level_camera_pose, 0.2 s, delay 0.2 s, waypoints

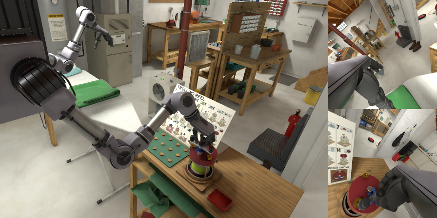R 210 593 742, 0 100 0, 99 0 -16, 22, tips 15 29 124, 22 65 125, 5 65 125, -11 40 63, -27 38 57. L -368 390 1426, 0 100 0, -73 0 -68, 96, tips 15 12 123, 26 -105 124, 5 -106 125, -16 -106 122, -40 -102 103. Base. Camera 805, 4 51 86, 100 -7 0
R552648436500600500599500484022t500500500i500500500m500500500r500500500l500500500 L408597606500600500427500432096t500500500i500500500m500500500r500500500l500500500 B500500500

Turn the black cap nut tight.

R552648435500600500587500549023i500501500m500501500r500500503l500500501
